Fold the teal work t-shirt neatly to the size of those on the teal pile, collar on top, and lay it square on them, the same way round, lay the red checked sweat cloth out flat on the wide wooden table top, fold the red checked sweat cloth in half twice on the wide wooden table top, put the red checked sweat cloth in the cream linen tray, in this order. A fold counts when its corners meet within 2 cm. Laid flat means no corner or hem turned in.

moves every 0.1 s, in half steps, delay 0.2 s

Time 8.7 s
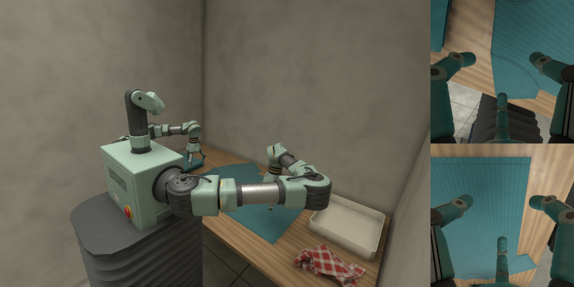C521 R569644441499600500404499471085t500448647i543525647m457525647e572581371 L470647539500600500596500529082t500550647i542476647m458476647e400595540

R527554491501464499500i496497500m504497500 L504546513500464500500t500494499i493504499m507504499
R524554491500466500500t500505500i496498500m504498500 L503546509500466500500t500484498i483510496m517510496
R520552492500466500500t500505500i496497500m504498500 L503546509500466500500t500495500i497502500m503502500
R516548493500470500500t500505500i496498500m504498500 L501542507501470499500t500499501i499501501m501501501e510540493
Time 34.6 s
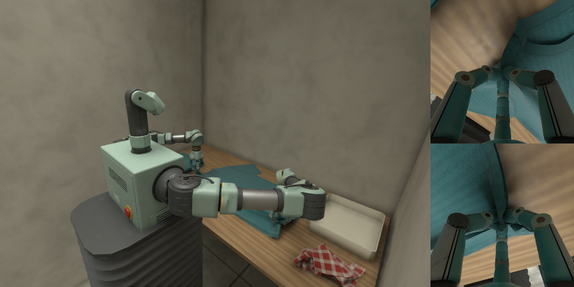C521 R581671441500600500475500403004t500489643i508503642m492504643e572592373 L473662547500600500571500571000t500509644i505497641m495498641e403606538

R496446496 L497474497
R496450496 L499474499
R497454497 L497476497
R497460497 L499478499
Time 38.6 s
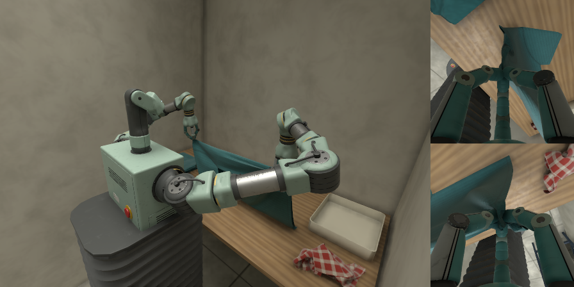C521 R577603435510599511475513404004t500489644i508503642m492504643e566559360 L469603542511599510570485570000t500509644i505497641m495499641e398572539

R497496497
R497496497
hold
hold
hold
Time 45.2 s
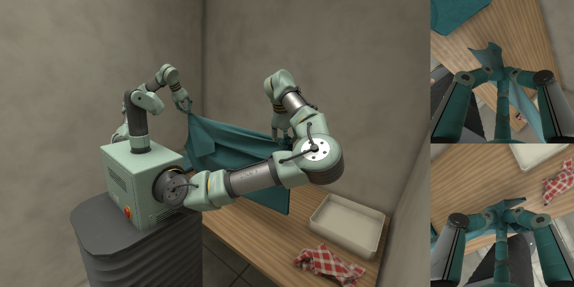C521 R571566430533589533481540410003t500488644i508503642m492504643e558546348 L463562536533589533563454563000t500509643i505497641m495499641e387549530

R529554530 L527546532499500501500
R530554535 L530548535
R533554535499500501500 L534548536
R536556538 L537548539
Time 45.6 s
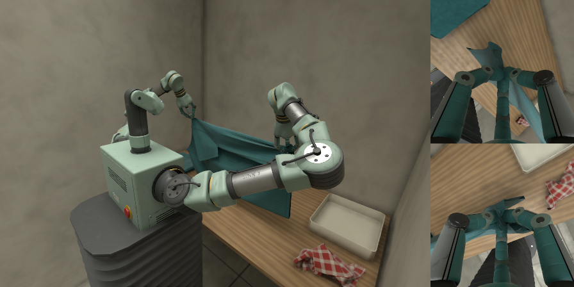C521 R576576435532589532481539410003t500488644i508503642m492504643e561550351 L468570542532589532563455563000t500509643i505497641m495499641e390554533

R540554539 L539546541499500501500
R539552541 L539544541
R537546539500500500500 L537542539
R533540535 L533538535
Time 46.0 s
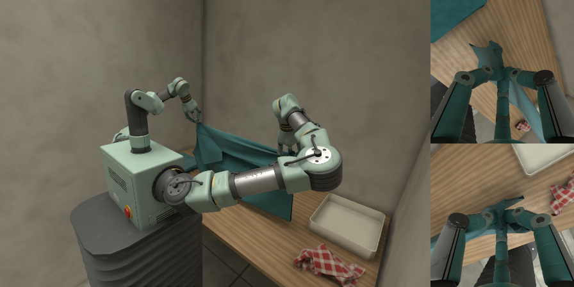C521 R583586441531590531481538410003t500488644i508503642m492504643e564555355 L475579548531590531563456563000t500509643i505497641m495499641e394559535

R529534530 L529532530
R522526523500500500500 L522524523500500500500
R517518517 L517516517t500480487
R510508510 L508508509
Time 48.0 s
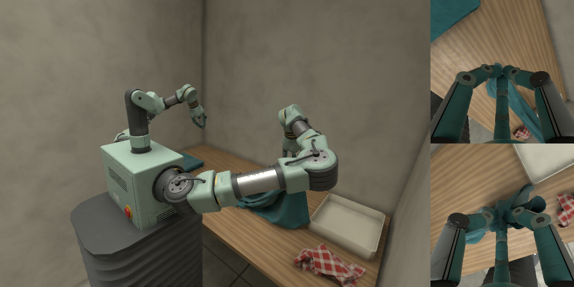C521 R591595449531590531481538409003t500489644i508503643m492504643e567560363 L483588556531590531564456564002t500509647i508496647m492496647e401564537

Lt500495497i494503497m506504496
Lt500495497m507505496
Lm507504497
Lt500495498i494503497
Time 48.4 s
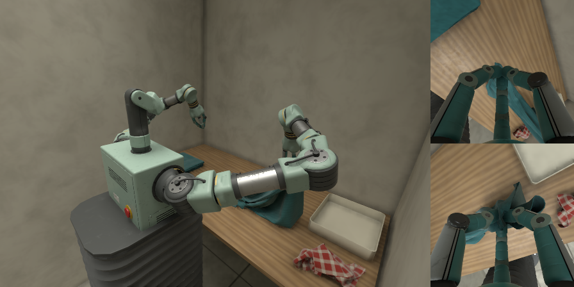C521 R591595449531590531481538409003t500489644i508503643m492504643e567560363 L483588556531590531564456564000t500507647i507496647m494496647e401564537

hold
hold
hold
hold
hold
hold
hold
Li495503497m506503497
Lt500496498
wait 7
L500502497
L502506496499500501500t500498498i496503498m504502497
L506514494497500503500t500503499i501500499m499499498
L509518492496500504500t500504499i502499499m497498499
L512524489496500504500t500509500i507496500m492495500
L515528486494500506500t500505500i504497500m495497500
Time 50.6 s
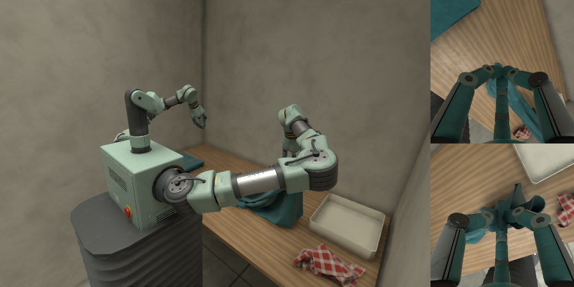C521 R591595449531590531481538409003t500489644i508503643m492504643e567560363 L483589556530590530564457564000t500509647i507496647m494496647e401564537

L517534486494500506500t500507500i507495500m493496500
L519540485493500507500t500504500i504497500
L522544482493500507500t500506500i506497500m494497500
L523548481491500508500i504498500
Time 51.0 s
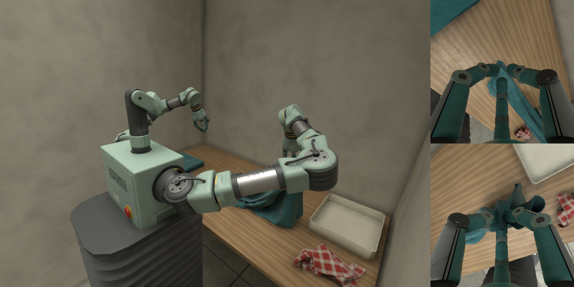C521 R591595449531590531481538409003t500489644i508503643m492504643e567560363 L486594554527592527565461565014t500516646i513493646m487492646e404566537

L525548482491500508500t500504500i505497500m495498500
L525548482491500508500t500504500i504497500m496498500
L525548482491500508500t500504500i505497500m496498500
L525550479491500508500t500504500m496498500
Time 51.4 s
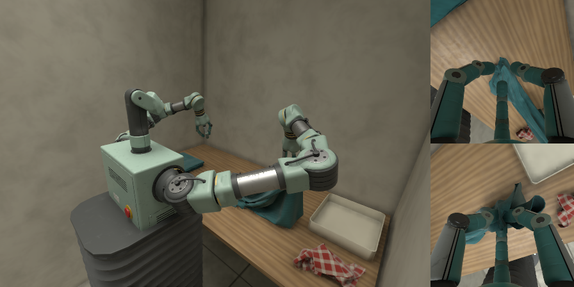C521 R591595449531590531481538409003t500489644i508503643m492504643e567560363 L490602551523595523567467567027t500522646i518490646m481489646e409569538

L523550481491500508500t500504500i504498500m496497500
L523550481491500508500t500504500i504498500m496498500
L525550482491500508500t500505500i504497500m496497500
L525548482491500508500t500504500i504498500m496498500
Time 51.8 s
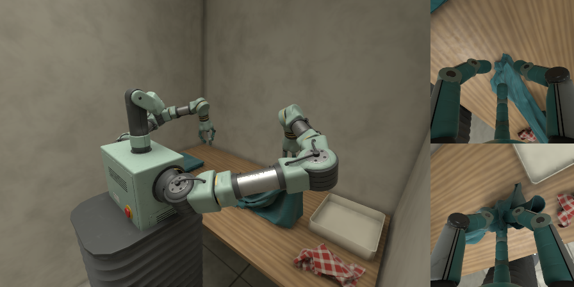C521 R591595449531590531481538409003t500489644i508503643m492504643e567560363 L494611548518597518568474568038t500527646i523487646m477487646e415572538

L525548482491500508500t500505500i504498500m496498500
L523548481493500507500t500504500i504498500m496498500
L523550481493500507500t500504500i504497500m496498500
L523550481491500508500t500504500i504498500m496498500
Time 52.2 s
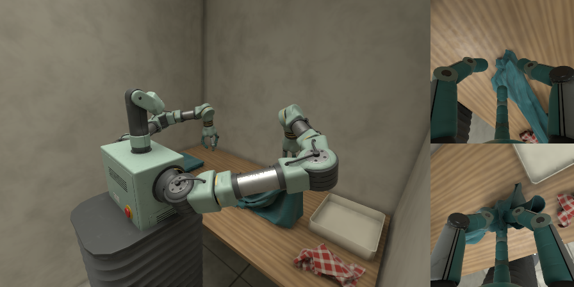C521 R591595449531590531481538409003t500489644i508503643m492504643e567560363 L498619545513598513569482570049t500533646i528484646m472484646e422576537

L525550482491500508500t500505500i504498500m496497500
L525550482491500508500i504498500m496498500e543536490
L525548482493500507500t500504500i504497500m496497500
L522544482493500507500t500504500i504498500m496498500
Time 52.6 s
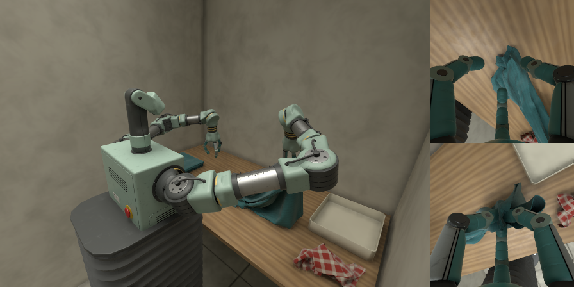C521 R591595449531590531481538409003t500489644i508503643m492504643e567560363 L503628542508599508570488570060t500538646i533481646m467481646e428580536

L519540485493500507500t500505500i504497500m496498500
L515536486493500507500i504498500m496498500
L512530489t500504500i504498500m496498500
L510524490496500504500t500504500i504498500m496498500
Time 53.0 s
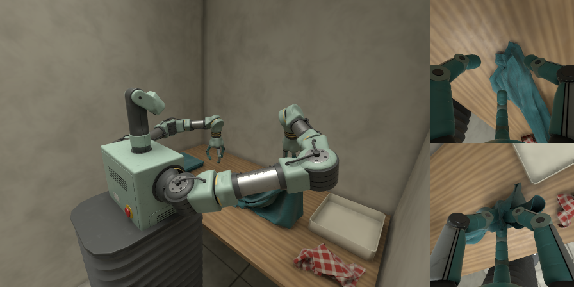C521 R591595449531590531481538409003t500489644i508503643m492504643e567559363 L507637539503600504571495571070t500543646i537479646m463479646e434585535

L509518492t500505500i504497500m496497500
L507512493496500501500
L503508494i502499500
hold
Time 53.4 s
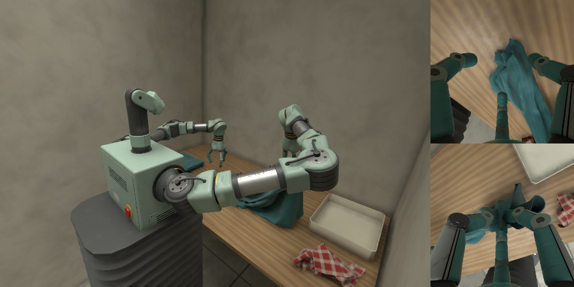C521 R591595449531590531481538409003t500489644i508503643m492504643e567559363 L509641537500600501571499571080t500548646i542476646m458476646e438588533

Lm499500500
hold
hold
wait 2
L496498501
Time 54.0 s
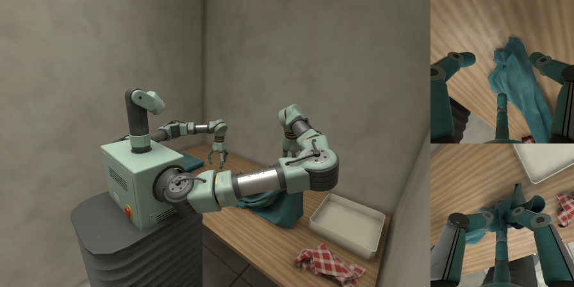C521 R591595449531590531481538409003t500489644i508503643m492504643e567559363 L510643537500600500571500571084t500550646i543475646m457475646e439589533

hold
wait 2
L500502497500502500500t500499500i499501500m501501500
L502506496500506500500t500495500i494504500m506504500
L507514493500514500500t500497500i498501500m502501500
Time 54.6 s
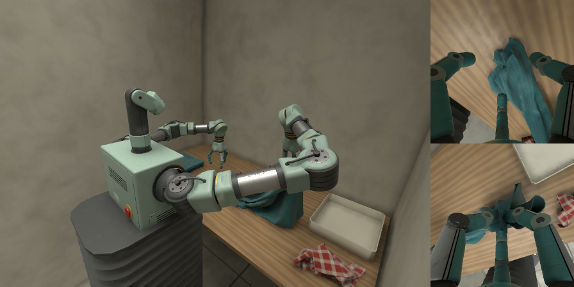C521 R591595449531590531481538409003t500489644i508503643m492504643e567559363 L510643537500600500571500571084t500550646i543475646m457475646e439589533

L512522492500518500500t500493499i492504499m508504499
L517528489500524500500t500499500i499500500m501500500
L519532488500526500500t500498500i499500500m501501500
L519534488501528499500t500500501
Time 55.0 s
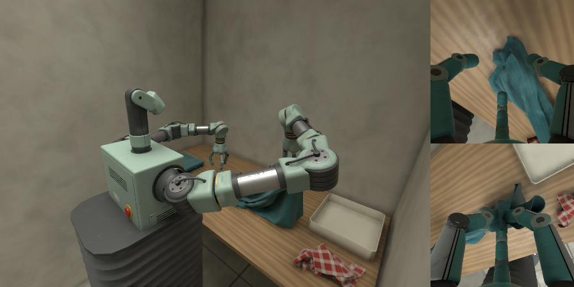C521 R591595449531590531481538409003t500489644i508503643m492504643e567559363 L511646536500600500576500565072t500545646i538478646m462478646e440590532

L519536488501528499500t500498500i499501500m501501500
L520536486501528499500t500497500i495503500m505503500
L522536488500528500500t500497500i498502500m502501500
L520534489500528500500t500494499i493504499m507504499
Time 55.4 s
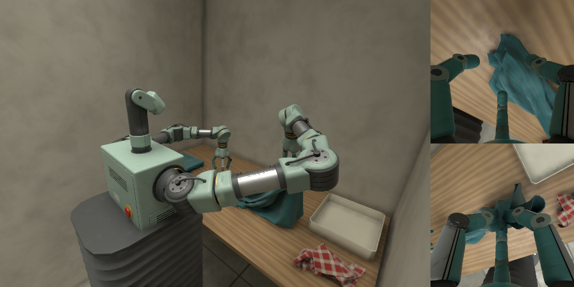C521 R591595449531590531481538409003t500489644i508503643m492504643e567559363 L515652534500600500585500552071t500544646i537478646m462479646e444592530

L520534489500528500500t500498500i499501500m501500500
L517532489500526500500t500496500i495503500m505503500
L516528488500524500500t500501501i501499501m499499501
L512522492501520499500t500497500i496502500m504502500
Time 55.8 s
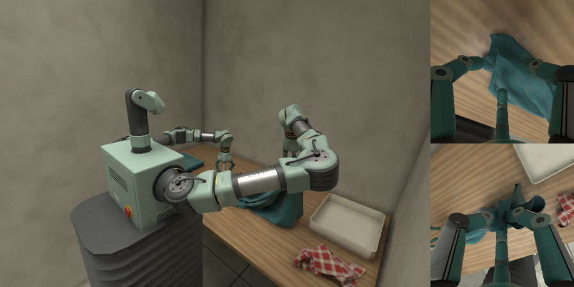C521 R591595449531590531481538409003t500489644i508503643m492504643e567559363 L519658532500600500593500538061t500539646i533481646m467481646e448595528

L507518493501514499500t500500501i501499500m499499500
L503516497
L500518497499504499500t500501500
L497524500
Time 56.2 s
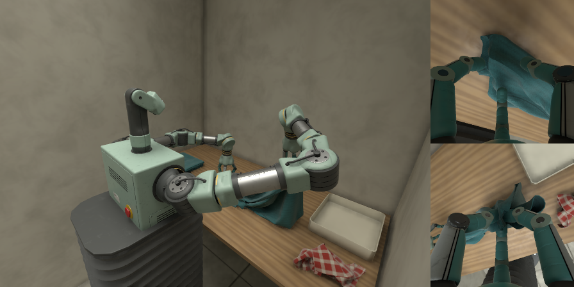C521 R591595449531590531481538409003t500489644i508503643m492504643e567559363 L522663531500600500596500527057t500538647i531482646m468482646e451598526

L497532500
L497536500
L497538500
L496532498
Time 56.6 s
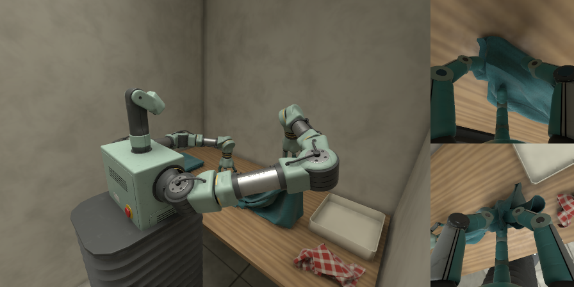C521 R591595449531590531481538409003t500489644i508503643m492504643e567559363 L522667531500600500597500526060t500538647i533481646m467481646e451600525

L496524498
L496514498
hold
hold
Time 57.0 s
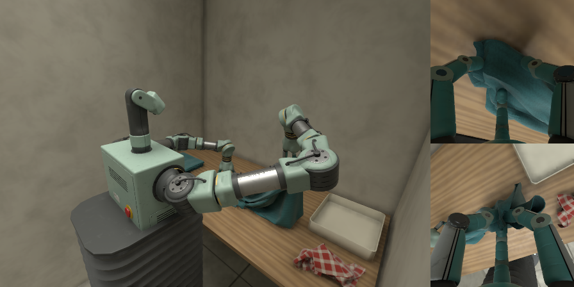C521 R591595449531590531481538409003t500489644i508503643m492504643e567559363 L522673531500600500597500526060t500538647i533481646m467481646e451604524

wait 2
Lm500500501
hold
L497500500
L497504500
L497506500
L497508497
hold
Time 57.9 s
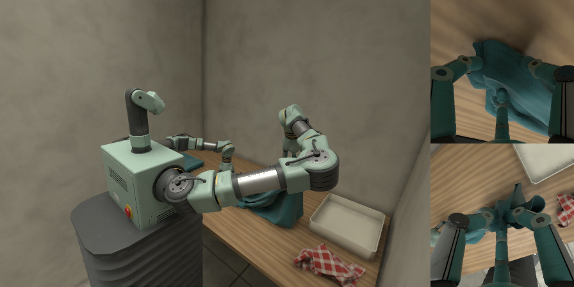C521 R591595449531590531481538409003t500489644i508503643m492504643e567559363 L522674531500600500597500526060t500538647i533481646m467481647e452605524

hold
hold
Lt500498500i499501500m503502499
Lt500493498i492505498m509505497
Lt500498500i498501500m503502500
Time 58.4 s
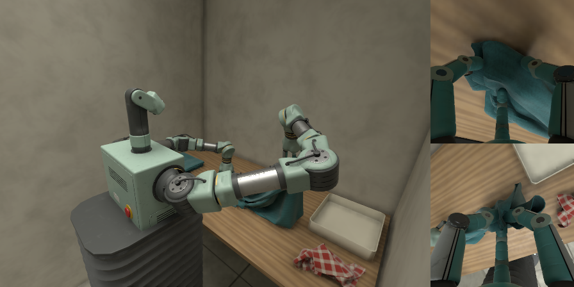C521 R591595449531590531481538409003t500489644i508503643m492504643e567559363 L522675531500600499597500526059t500538647i533481646m468481647e452605524

Lt500494498i492504498m508504498
Lt500489498i487508496m514508496
Lt500484495i481511493m519511492
Lt500481493i478513489m523513488
